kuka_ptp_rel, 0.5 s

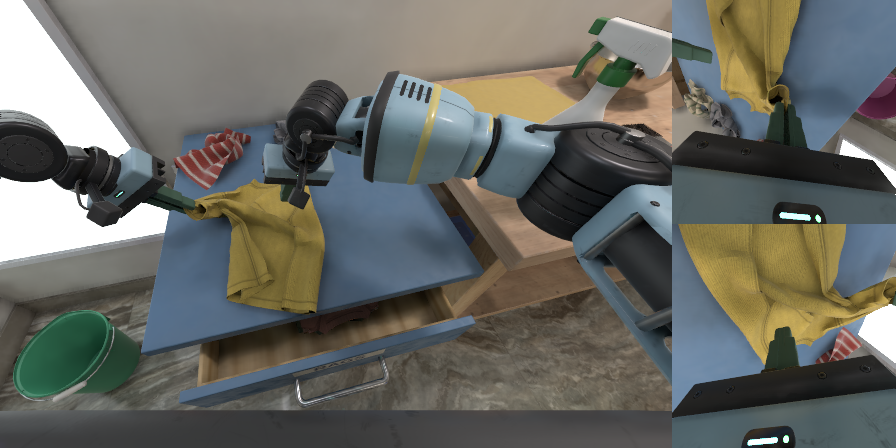R joints 117 6 -88 78 -99 66 -121, 575 100 194, 20 37 -91, -27 91 31, 0. L joints 109 69 -80 111 94 -59 57, 535 281 207, 31 -43 -85, -22 84 -50, 4. Torso joints 354. Base. Head 0 52. Camera 207 0 569, 62 0 -79, 0 -100 0

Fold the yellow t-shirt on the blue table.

R: PTP_REL {A1 1.74, A2 -2.58, A3 -2.29, A4 14.10, A5 -7.25, A6 2.43, A7 18.76}
L: GRIP(6.0)
